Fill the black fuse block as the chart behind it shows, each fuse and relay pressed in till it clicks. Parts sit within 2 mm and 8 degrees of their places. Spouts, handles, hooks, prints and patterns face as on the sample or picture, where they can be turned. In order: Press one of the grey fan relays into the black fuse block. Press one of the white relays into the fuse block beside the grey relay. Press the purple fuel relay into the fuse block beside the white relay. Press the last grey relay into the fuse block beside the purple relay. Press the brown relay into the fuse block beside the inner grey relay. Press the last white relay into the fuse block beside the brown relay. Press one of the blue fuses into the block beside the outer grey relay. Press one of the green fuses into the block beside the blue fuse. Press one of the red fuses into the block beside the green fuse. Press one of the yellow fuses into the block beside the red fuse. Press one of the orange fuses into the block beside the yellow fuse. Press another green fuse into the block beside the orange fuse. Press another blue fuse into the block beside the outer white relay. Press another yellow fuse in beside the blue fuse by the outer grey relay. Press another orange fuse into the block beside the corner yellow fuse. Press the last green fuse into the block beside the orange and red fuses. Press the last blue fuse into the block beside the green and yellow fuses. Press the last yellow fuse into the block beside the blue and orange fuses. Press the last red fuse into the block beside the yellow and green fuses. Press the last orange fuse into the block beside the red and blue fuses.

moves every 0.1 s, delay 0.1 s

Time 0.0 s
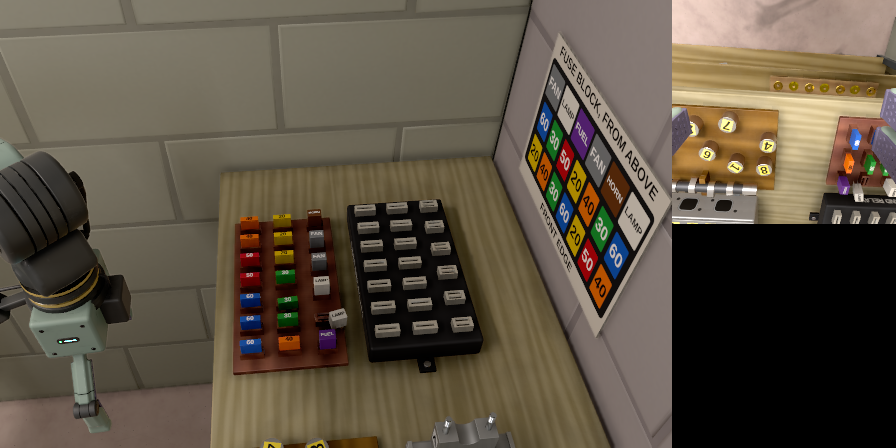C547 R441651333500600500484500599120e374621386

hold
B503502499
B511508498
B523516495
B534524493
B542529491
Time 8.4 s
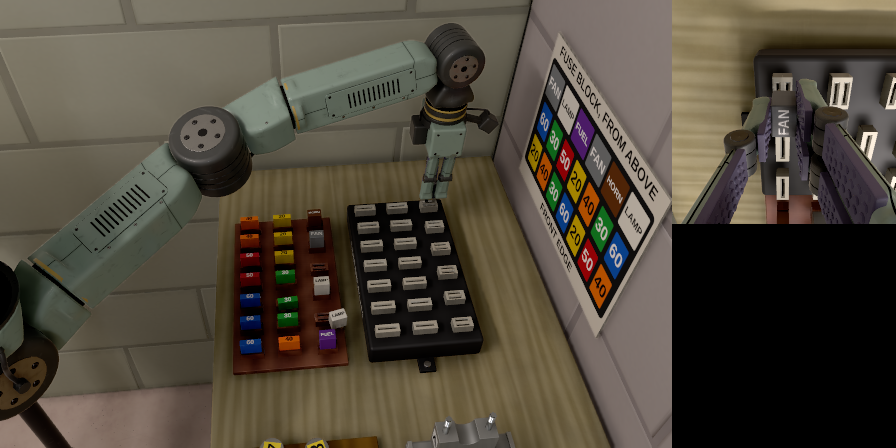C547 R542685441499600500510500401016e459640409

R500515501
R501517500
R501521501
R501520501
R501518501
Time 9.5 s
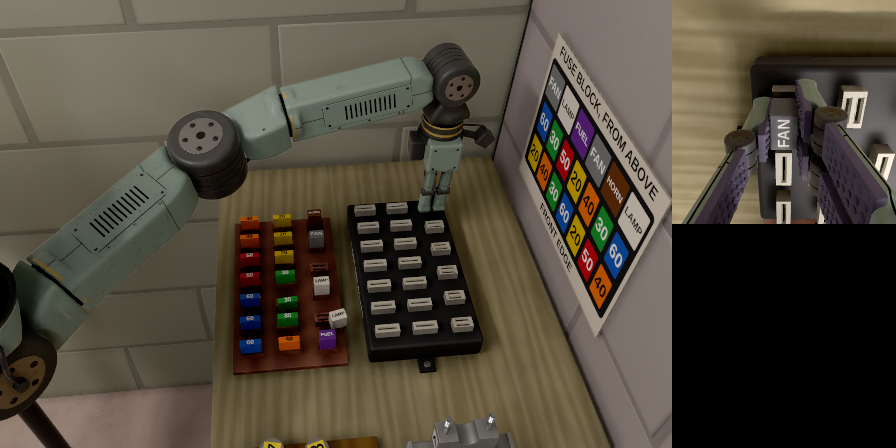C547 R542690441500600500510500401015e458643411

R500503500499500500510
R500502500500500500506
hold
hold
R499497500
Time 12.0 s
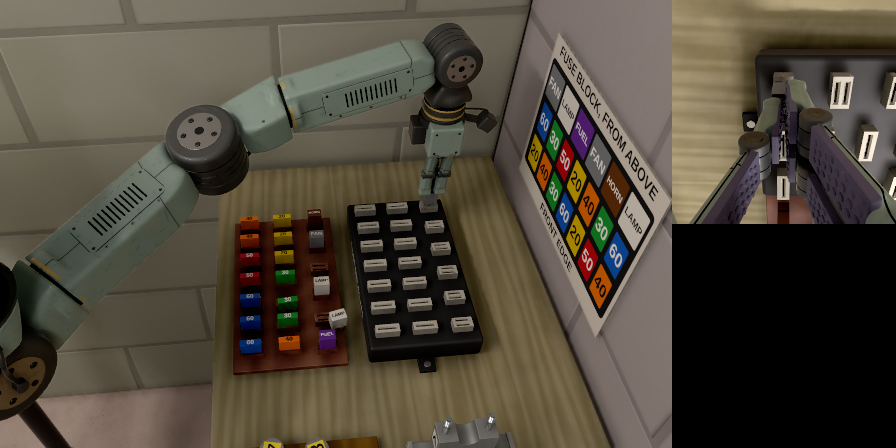C547 R542683441501600501510501401001e459639409

R502524502499500501497
R502525502
hold
hold
hold
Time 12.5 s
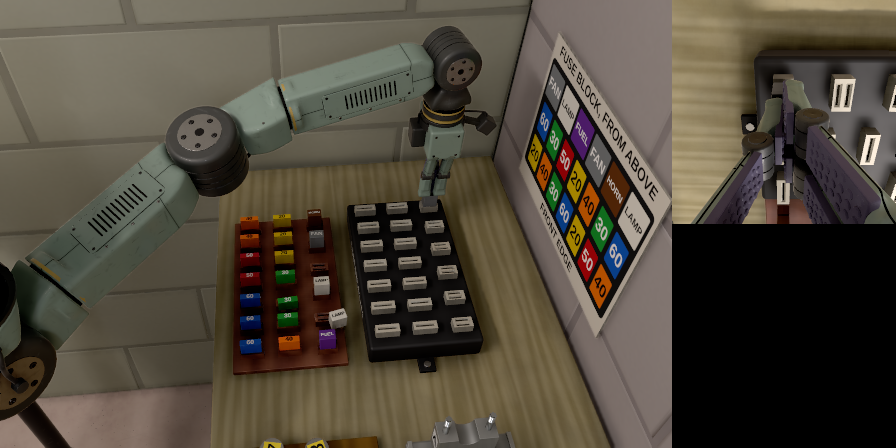C547 R542684441501600500510500401000e459640409

hold
R502512501
R501502501
R497488497
R491475491500500500532
R480476481
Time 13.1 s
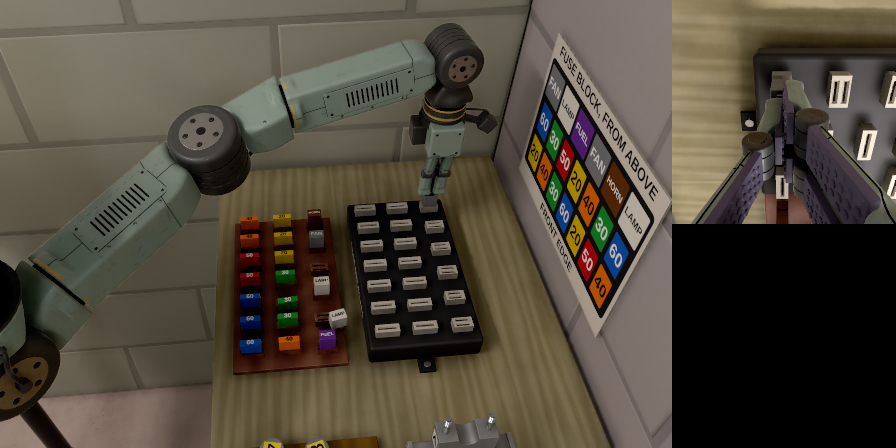C547 R539678438500600500510500401000e457637410

R472490473
R465500469
R461501464
R459501462
R459503462
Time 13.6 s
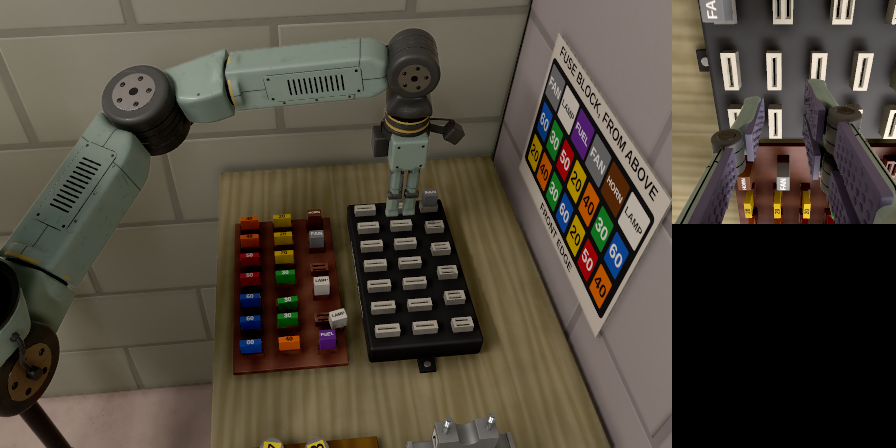C547 R522677423500600501510501401032e433630422

R458506461
R459508461
R462511464
R466514468
R473515475e482515509
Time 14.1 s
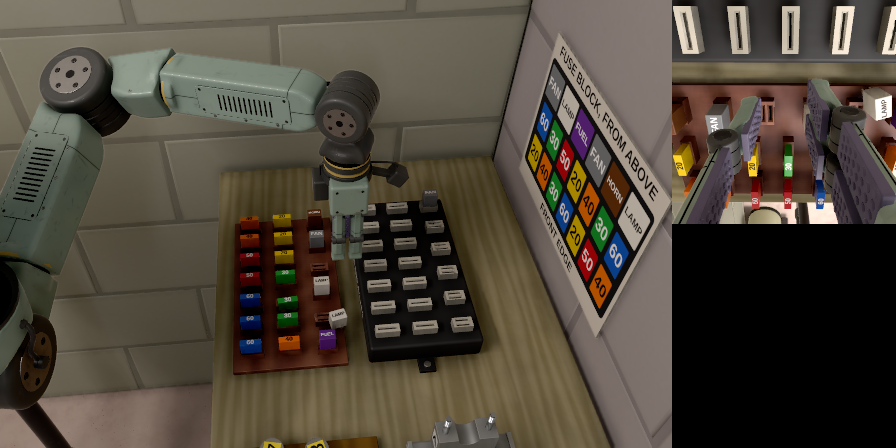C547 R500683403500600501510501401032e414628426

R482515483e491522510
R490513490
R496509495
R499505498
hold
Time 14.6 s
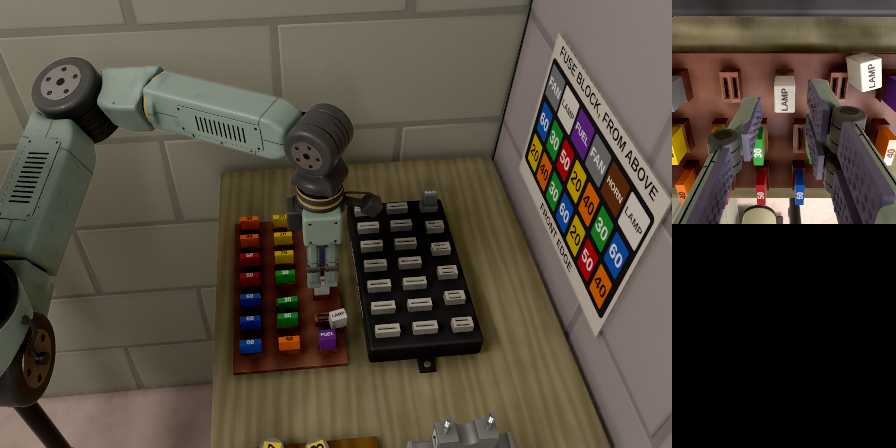C547 R496687399500600500510500401032e411634429

R500501500
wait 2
R500507500
R501514500
R501518500
R500517500500500500476
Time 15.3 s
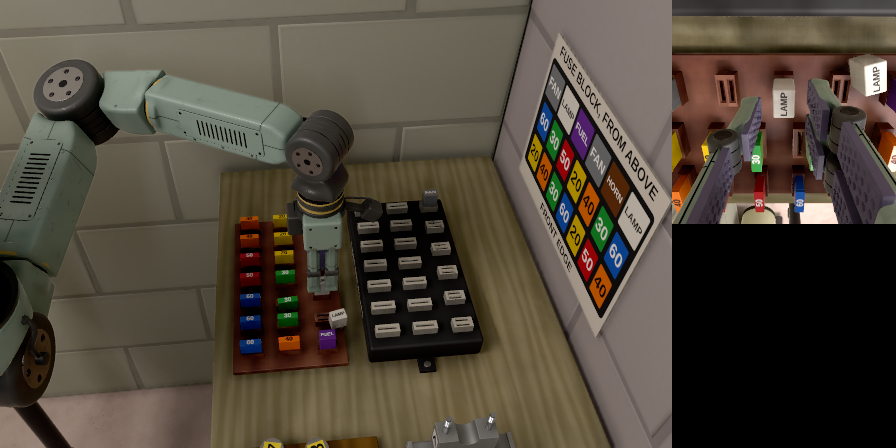C547 R496691399500600500510500401032e412636430

R499512500
R500506500
R501502500
hold
hold
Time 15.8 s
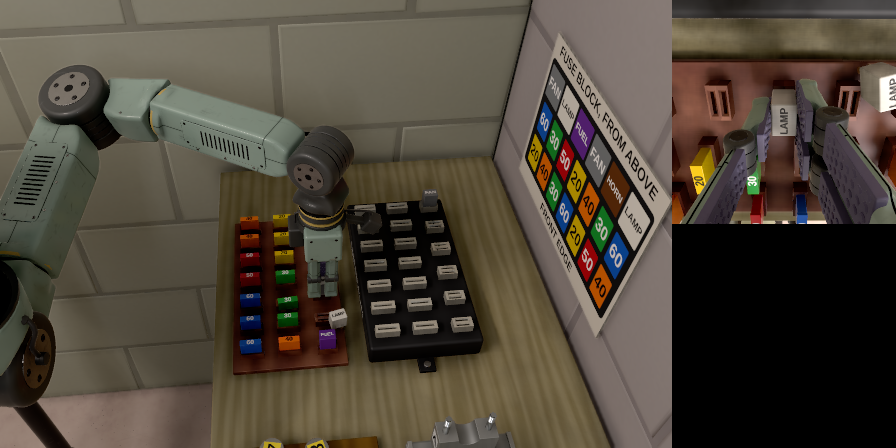C547 R496696399500600500510500401016e412638430

hold
hold
R500499500
R500491500
R501482501
R509475507
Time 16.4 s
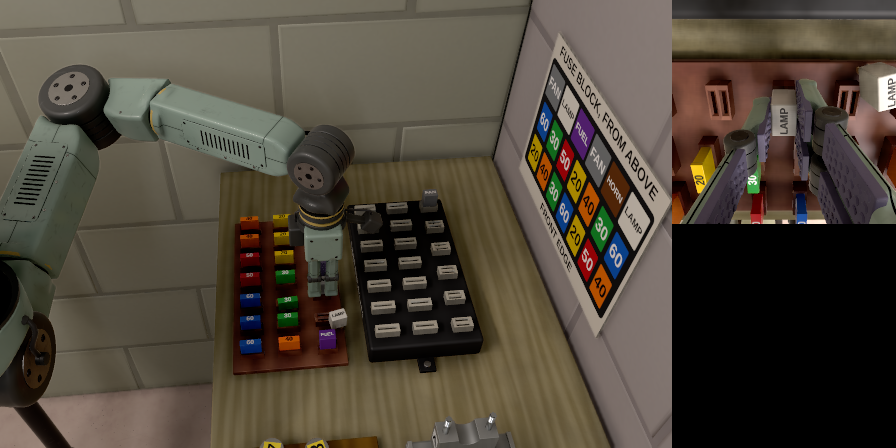C547 R496693399500600500510500401016e412636429

R520475513
R533479520
R542484527
R545490529
R547494530
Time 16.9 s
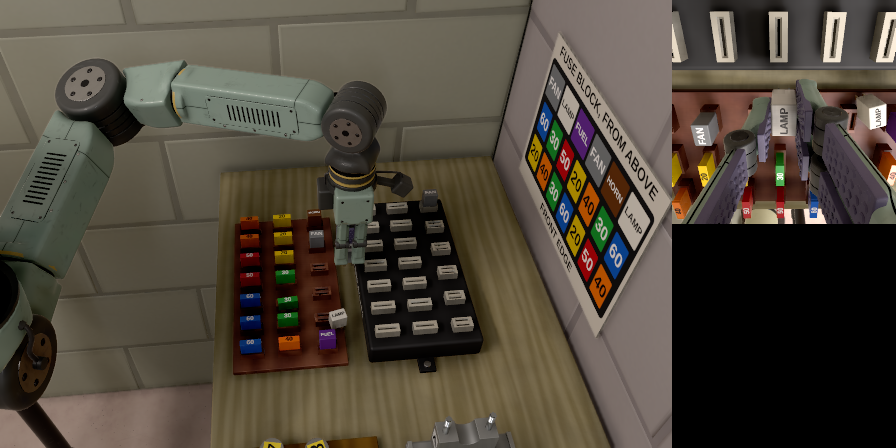C547 R511682408499600499510499401016e426633426

R547497530
R547499531
R543501529
R538502525
R529502519
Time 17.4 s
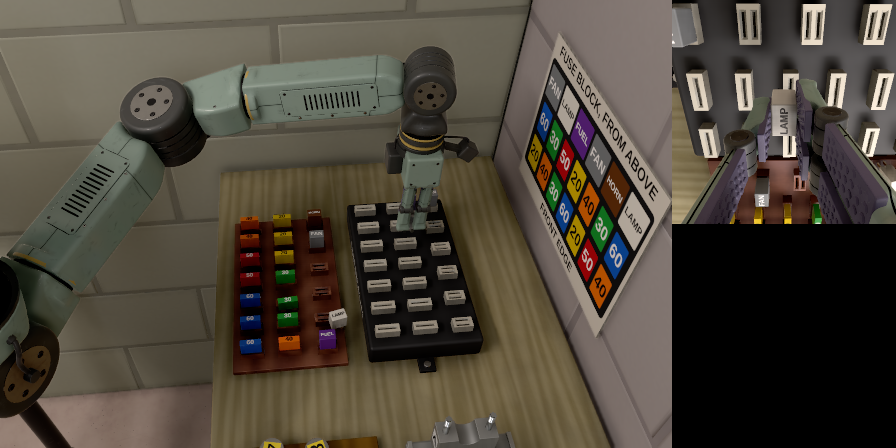C547 R535681423499600498510499401016e449637416

R520503513502500499500
R512503509
R507503505
R503502502
hold
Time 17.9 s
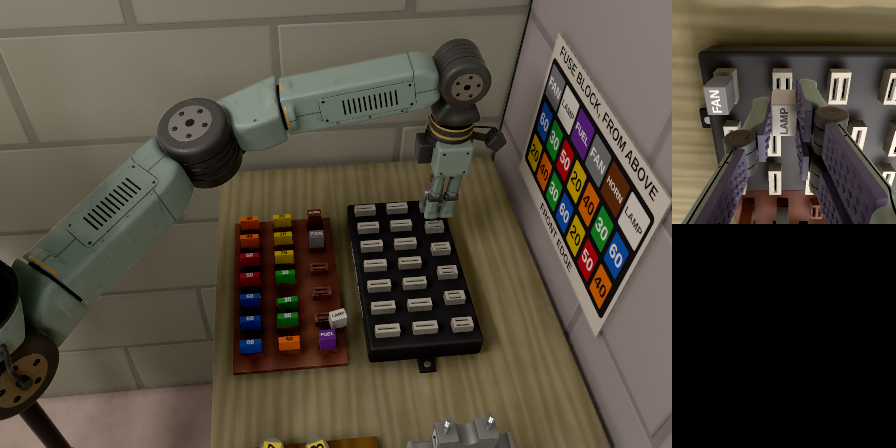C547 R543682429500600500510500401016e456638411

hold
R500506500
R500512501
R500514501
R500511500500500500510
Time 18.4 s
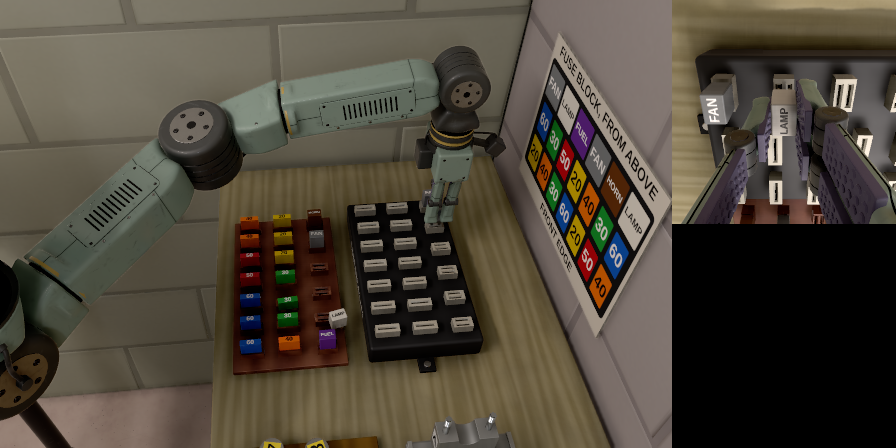C547 R543686429500600500510500401016e456640412

R500507500500500500506
hold
hold
R500497500
R500487500
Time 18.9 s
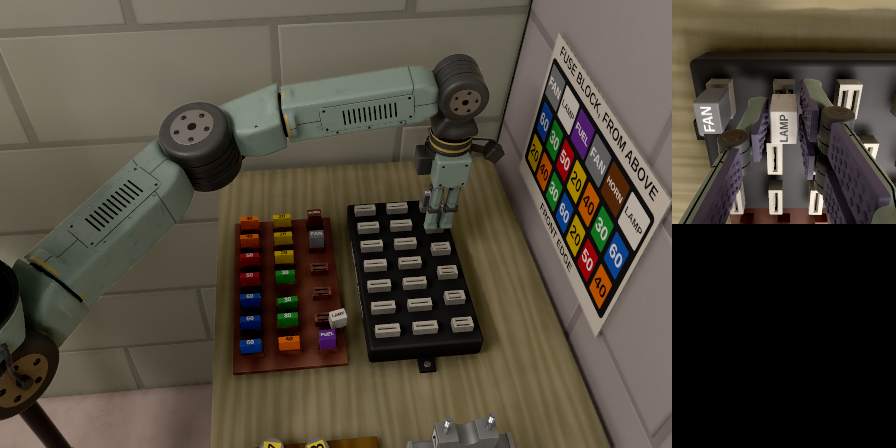C547 R543687429500600500510500401022e456640412

R500478500
R500481500
hold
hold
R500501500500500500478
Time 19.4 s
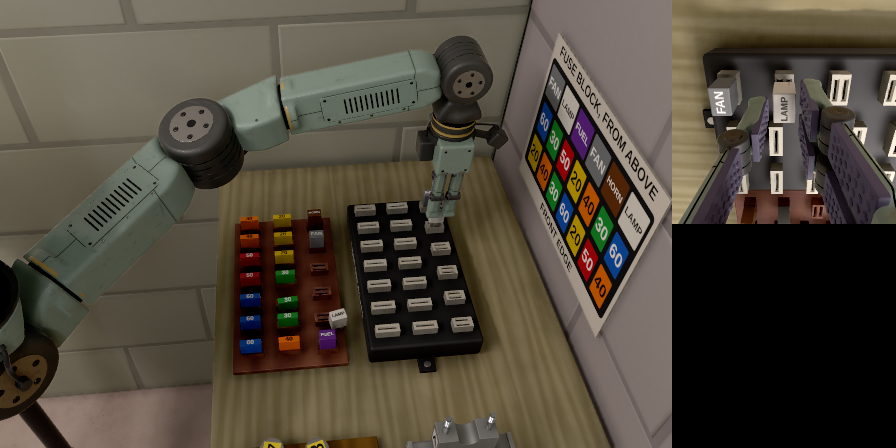C547 R543681429500600500510500401022e457638411

hold
hold
R500500500
hold
hold
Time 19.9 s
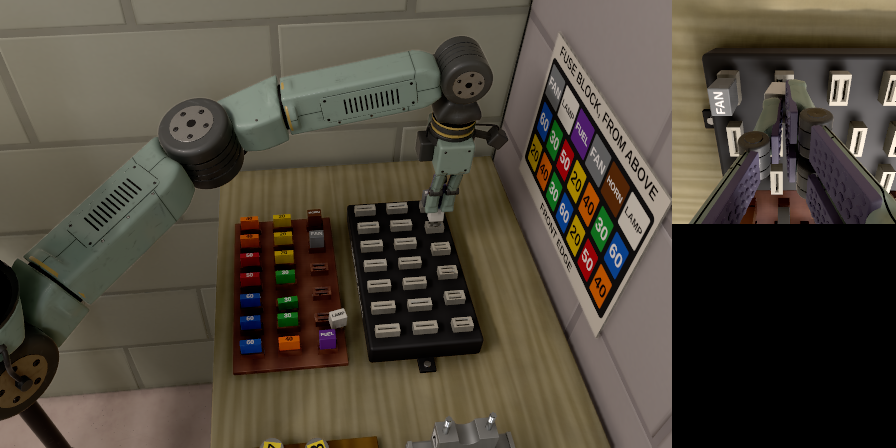C547 R543681429500600500510500401000e457638411

hold
R500501500
R500502500
R500505500
R500507500
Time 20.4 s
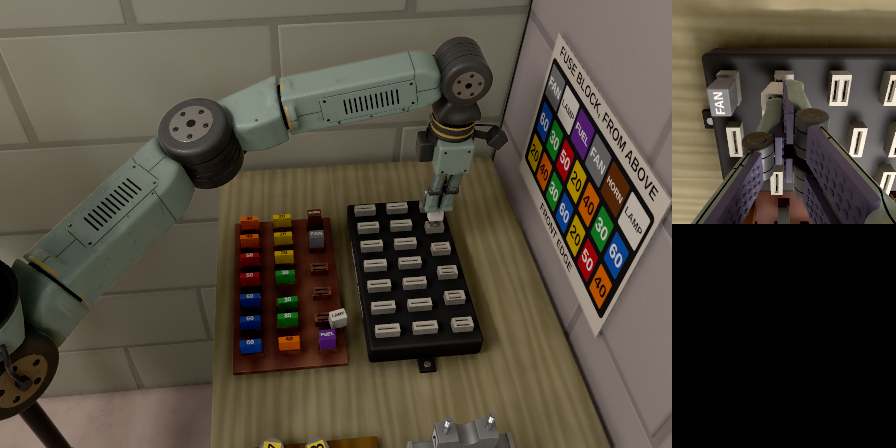C547 R543681429500600500510500401000e456638411

R500510500
R501515501
R501519501
R501522502
R501523503
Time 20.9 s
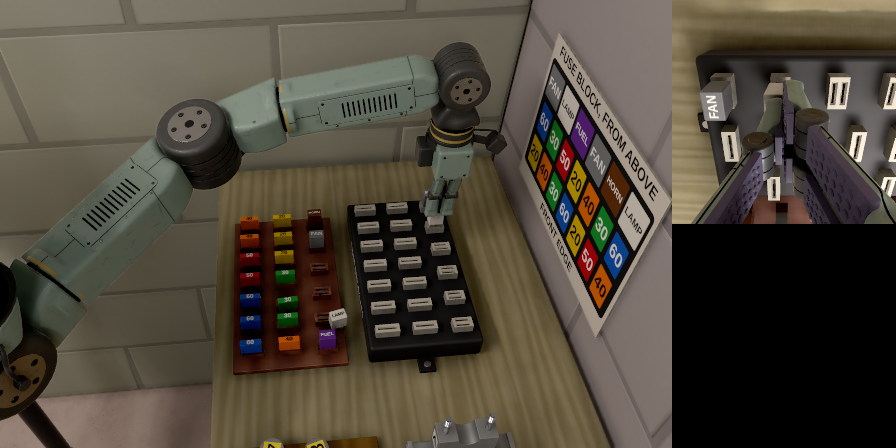C547 R543683428501600500510500401000e456639412

R501524504
hold
hold
R500511505
R500501504
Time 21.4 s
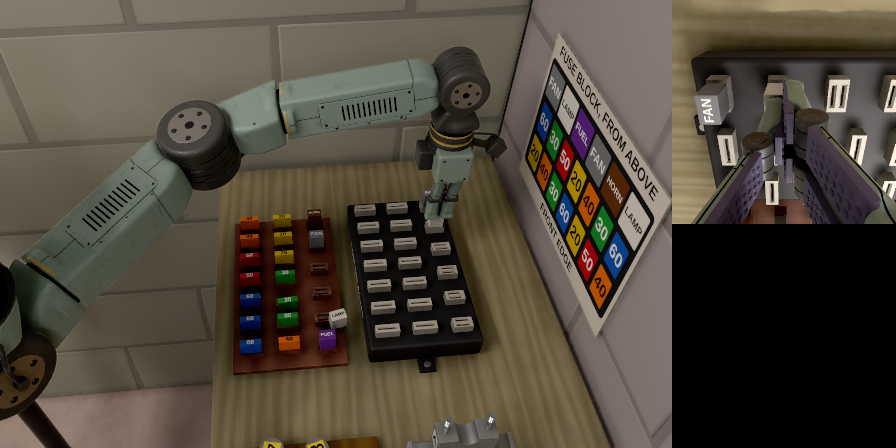C547 R543684428501600500510500401000e456639412

R496487500
R491475491500500500532
R481477476
R471490464
R465500459
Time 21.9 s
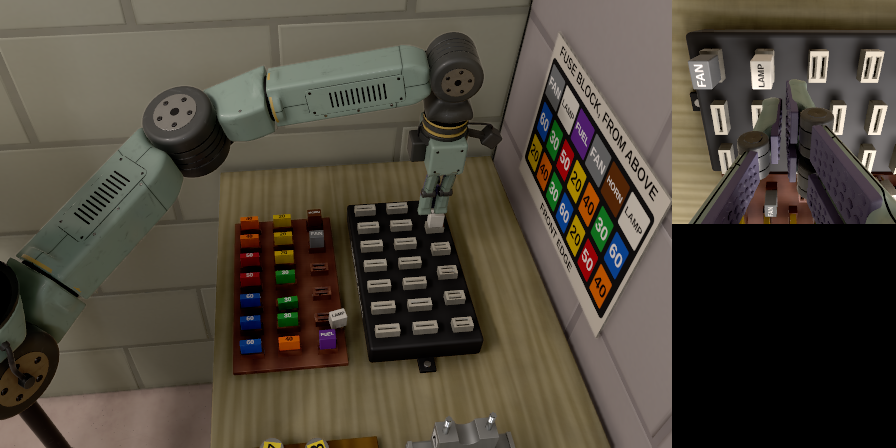C547 R536677420500600500510500401010e447634416

R465500458
R466501458
R466502458
R465504458
R466505458
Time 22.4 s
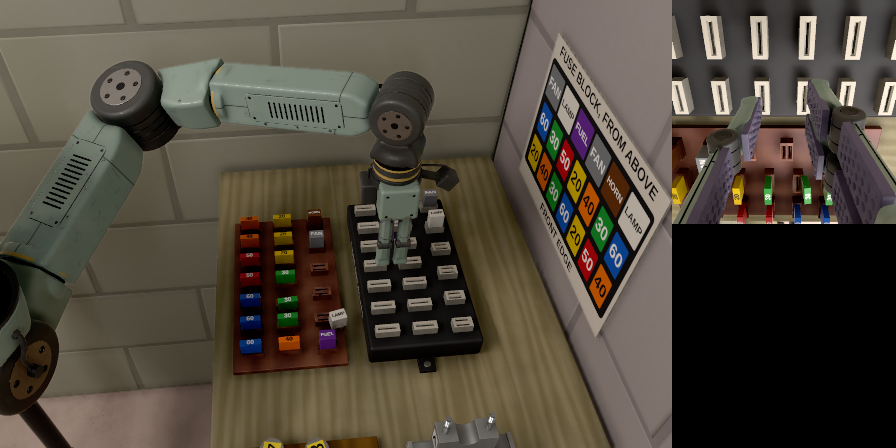C547 R518678398501600501510501401032e431630422

R467507459
R467510459
R469512463
R474513468
R482514477
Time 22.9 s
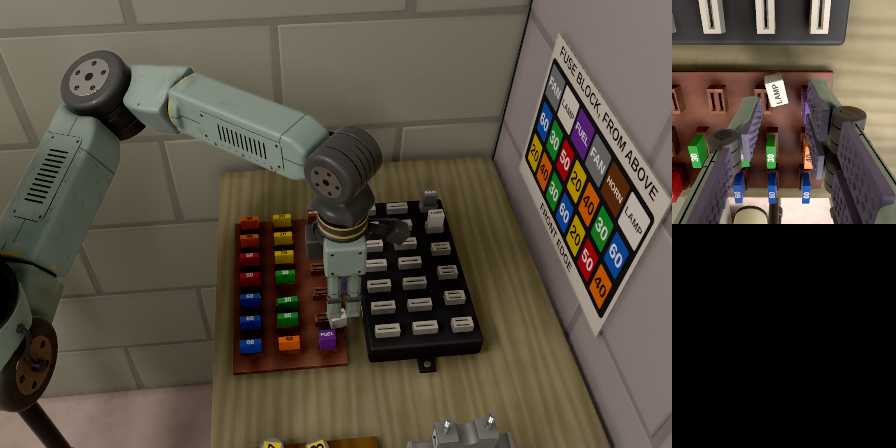C547 R501683378501600501510501401032e423628424

R489514485
R494511492
R498507497e501506502
Re501505502
hold
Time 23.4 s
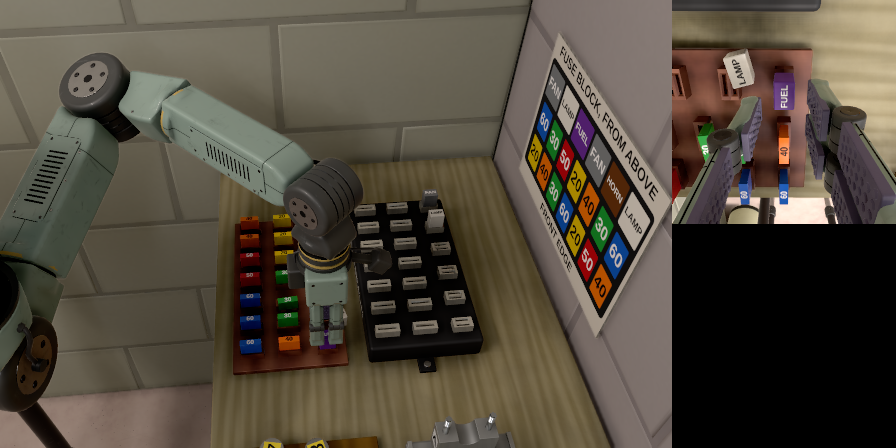C547 R498688374500600500510500401032e423630425

hold
hold
R500507500
R500514500
R500518500
R500517500500500500476
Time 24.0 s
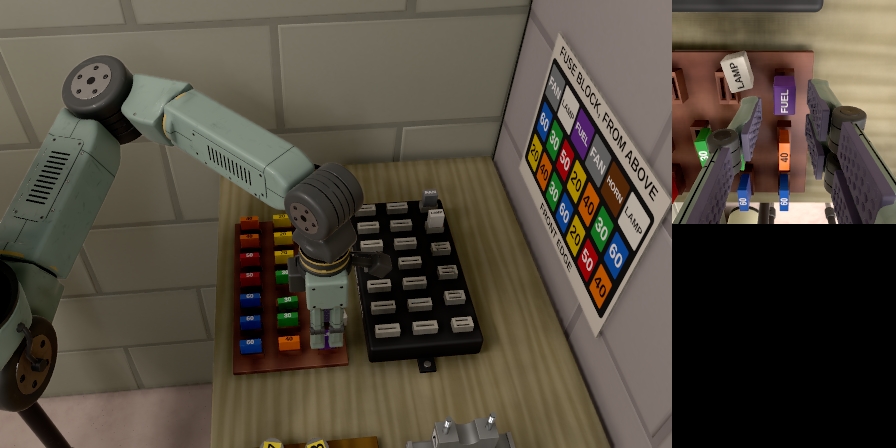C547 R498691374500600500510500401032e424632426

R500512500
R499506500
R500502500
R500501500
hold
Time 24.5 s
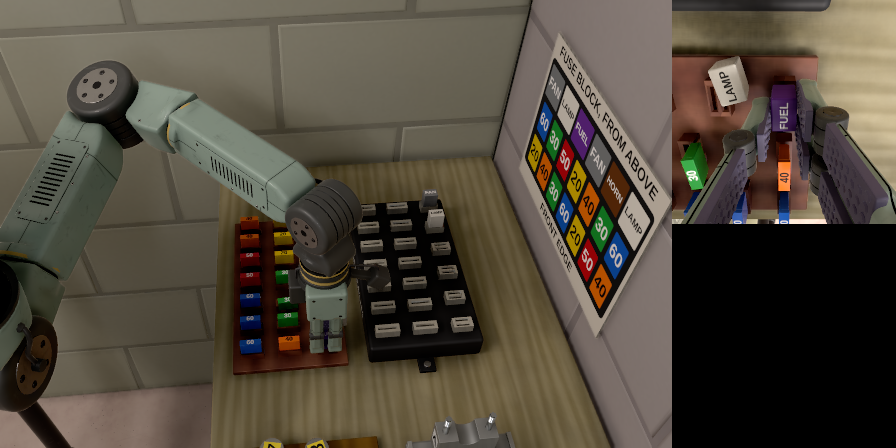C547 R498696374500600500510500401016e424633426

hold
hold
R500499500
R500492500
R501482501
R506474506
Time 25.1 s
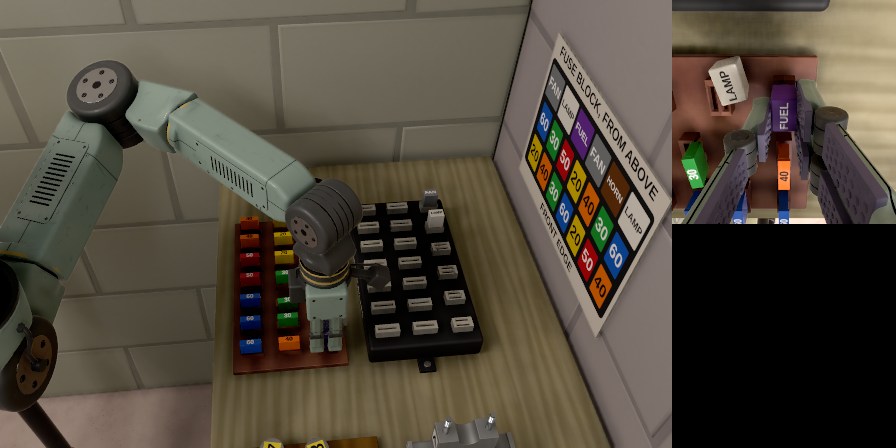C547 R498693374500600500510500401016e424632426

R513470512
R523475521
R532482529
R537491534
R539496536
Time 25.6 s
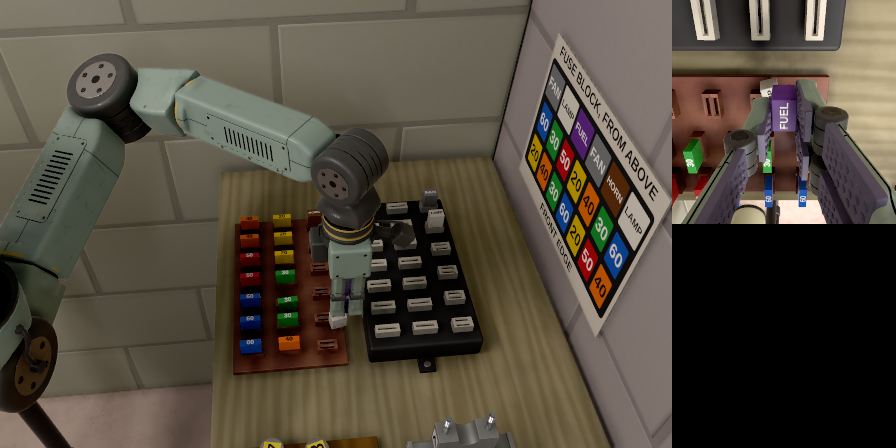C547 R509681384499600499510499401016e429630423

R538500536
R539501537
R539502537
R539502536
R536502533
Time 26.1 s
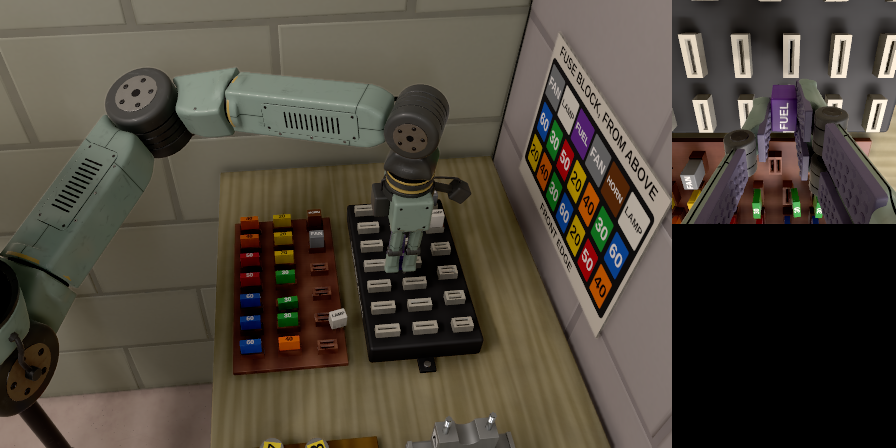C547 R529681403499600499510499401016e443634418

R531503529
R524503523
R518502516
R511502509
R506502505
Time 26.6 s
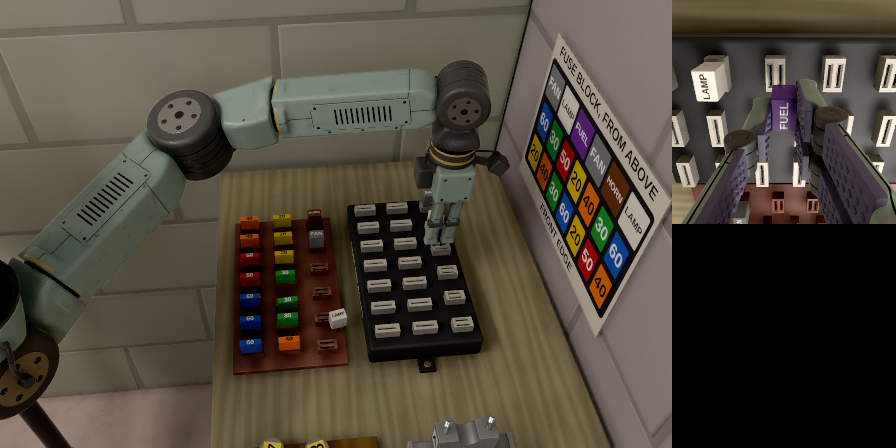C547 R543682416500600499510499401016e454636412

hold
hold
hold
R500506501
R500512501
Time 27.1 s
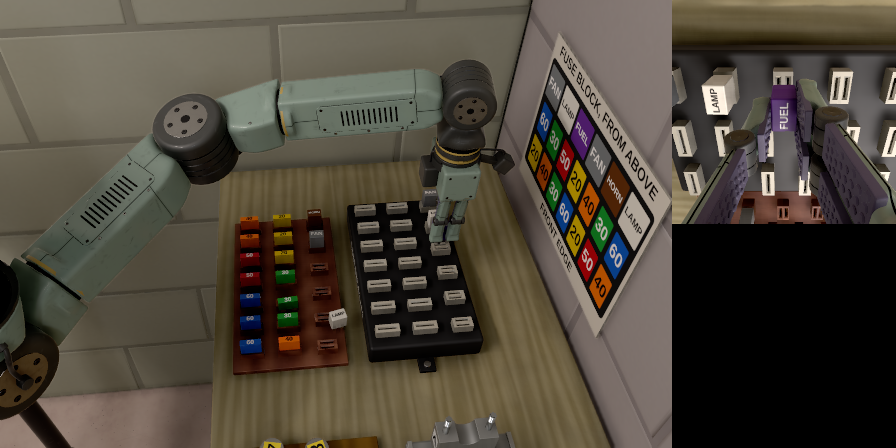C547 R544683416500600500510500401016e455637412

R500514500
R500511499500500500510
R500507500501500500506
hold
hold
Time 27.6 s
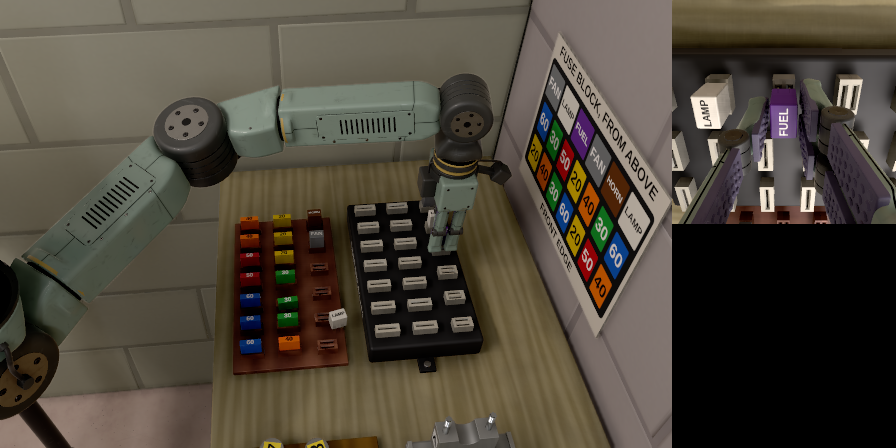C547 R544688416500600500510500401022e454639413

R500497500
R502487500
R503478500
R502483500
R501494500
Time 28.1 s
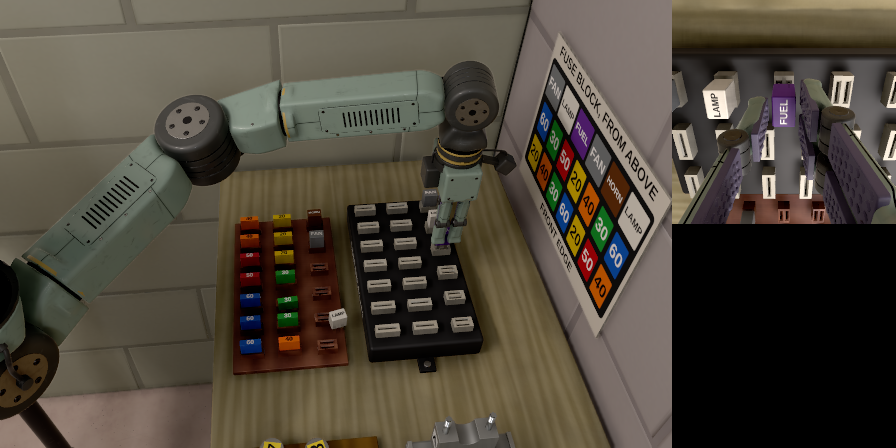C547 R544681416500600500510500401022e456636411

hold
R500500500500500500484
hold
hold
hold
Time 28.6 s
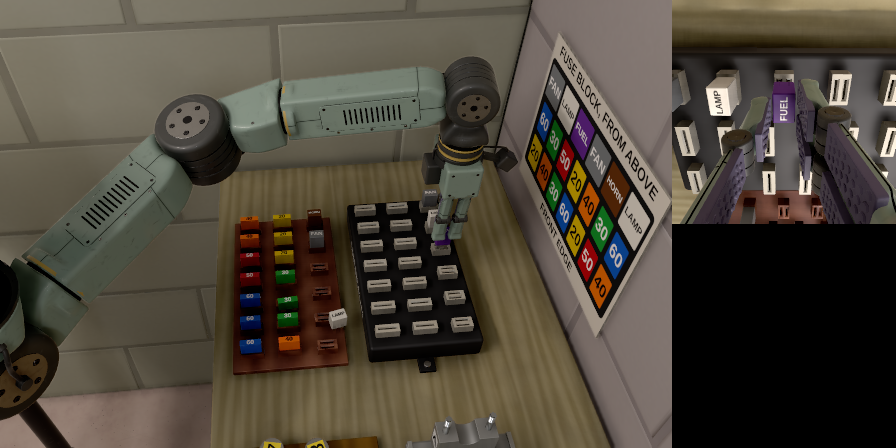C547 R544681416500600500510500401011e456636411

hold
hold
hold
R500504500
R500507500
R500511500
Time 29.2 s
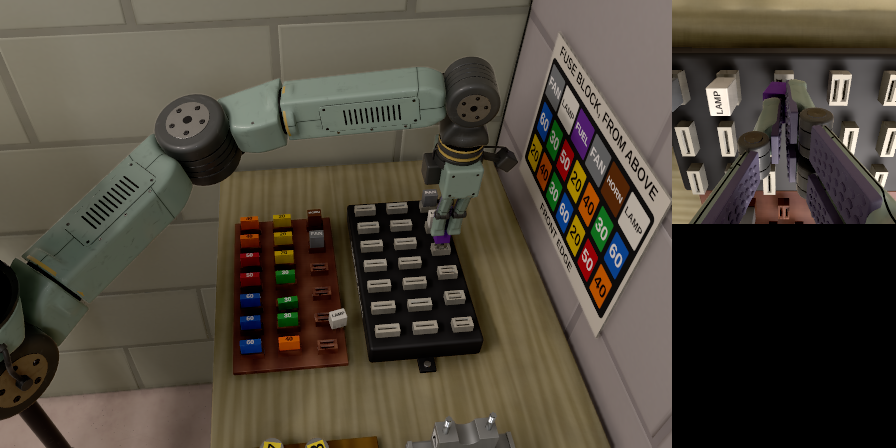C547 R544681416500600500510500401002e456636411

R501516501
R501519501
R501521502
R501523503
R501523504
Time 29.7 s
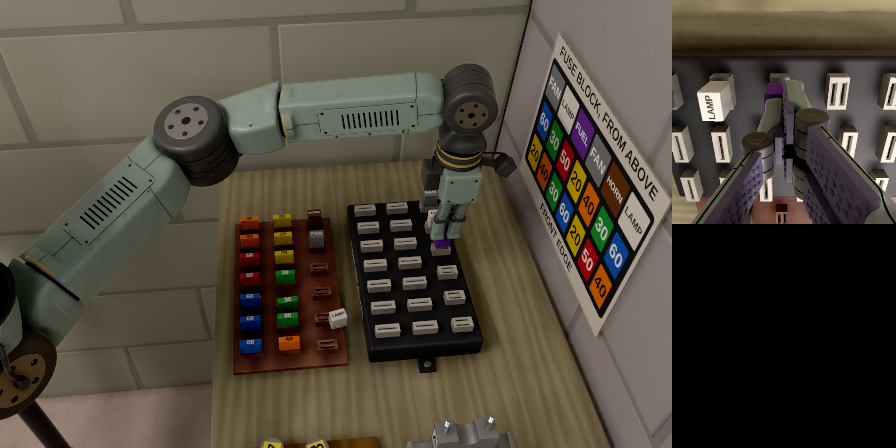C547 R545684415501600500510500400000e456638412

R502503501500500500500
hold
hold
hold
hold
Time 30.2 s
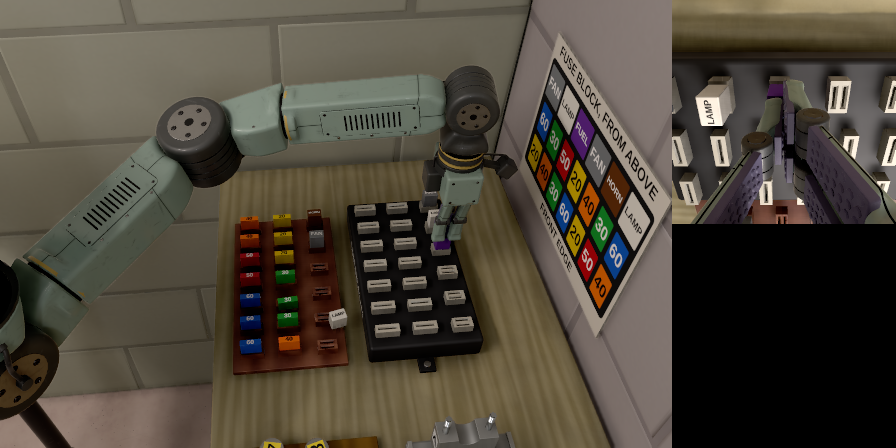C547 R545684416501600500510500400000e456638411

R496496501
R491491502
R479491503
R468495504500500500529
R459499507
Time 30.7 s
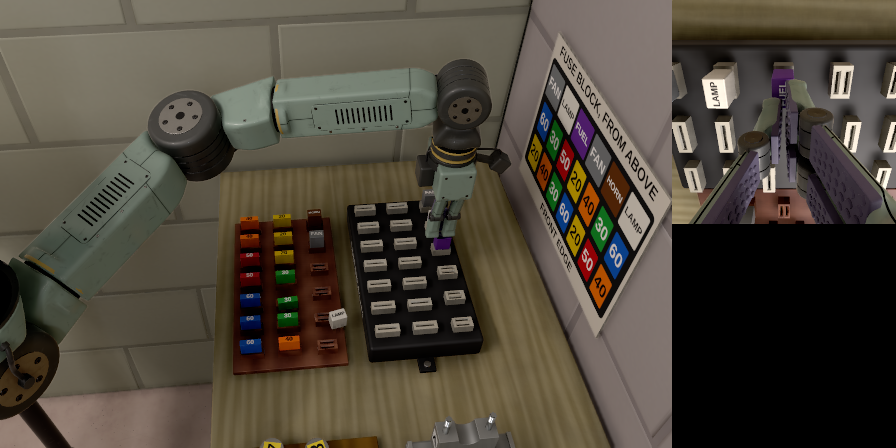C547 R539681416501600500510500400002e447635416

R454500507
R451501507
R451503507
R451505507
R453506507
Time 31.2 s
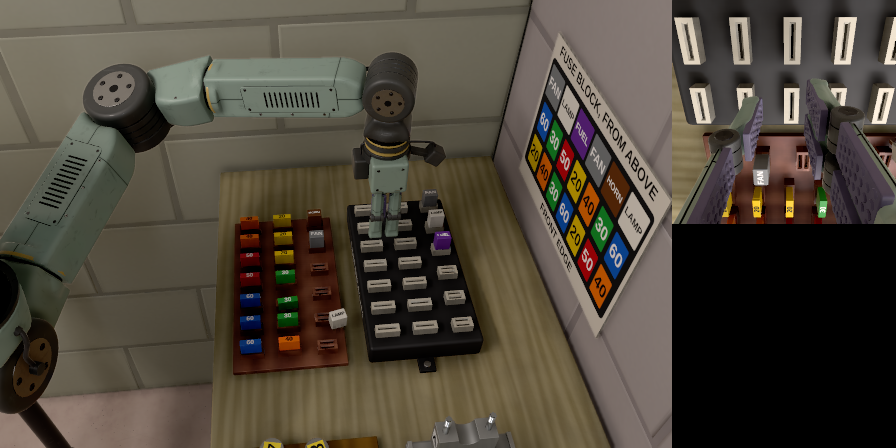C547 R514682420501600501510501400031e422633427

R457508507
R463509506
R472510504
R481510503
R490509502
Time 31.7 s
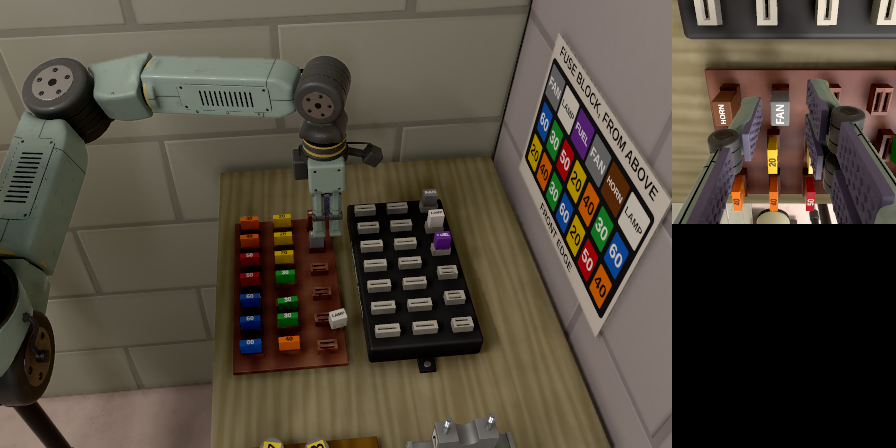C547 R495686423501600500510500400031e405635430

R496506501
hold
hold
R500500500
hold
R500502500
